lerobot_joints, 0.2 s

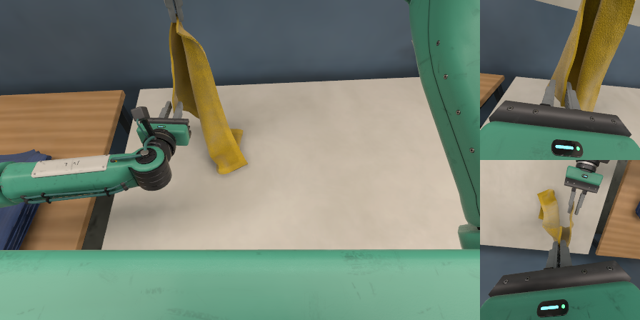R joints 113 -6 -98 56 -64 94 42, 628 131 427, -1 0 -100, -34 94 0, 3. L joints 53 50 -86 131 -26 -79 91, 571 174 225, 99 -4 -14, -4 -100 0, 19. Torso joints 688. Base. Head 0 57. Camera 125 2 665, 54 0 -84, 0 -100 0
{"right_j1.pos": 113.5, "right_j2.pos": -6.3, "right_j3.pos": -98.4, "right_j4.pos": 56.2, "right_j5.pos": -64.4, "right_j6.pos": 94.3, "right_j7.pos": 41.6, "right_grip.pos": 3, "left_j1.pos": 53.1, "left_j2.pos": 49.9, "left_j3.pos": -86.0, "left_j4.pos": 131.3, "left_j5.pos": -26.2, "left_j6.pos": -78.7, "left_j7.pos": 90.9, "left_grip.pos": 17, "t1.pos": 687.9, "forward.pos": 0.0, "left.pos": 0.0, "turn_left.pos": 0.0, "pan.pos": -0.1, "tilt.pos": 57.3}

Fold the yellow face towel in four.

{"right_j1.pos": 113.5, "right_j2.pos": -6.3, "right_j3.pos": -98.4, "right_j4.pos": 56.2, "right_j5.pos": -64.4, "right_j6.pos": 94.3, "right_j7.pos": 41.6, "right_grip.pos": 5, "left_j1.pos": 55.1, "left_j2.pos": 50.2, "left_j3.pos": -84.1, "left_j4.pos": 133.1, "left_j5.pos": -15.9, "left_j6.pos": -79.8, "left_j7.pos": 87.3, "left_grip.pos": 17, "t1.pos": 687.9, "forward.pos": 0.0, "left.pos": 0.0, "turn_left.pos": 0.0, "pan.pos": -0.1, "tilt.pos": 57.3}
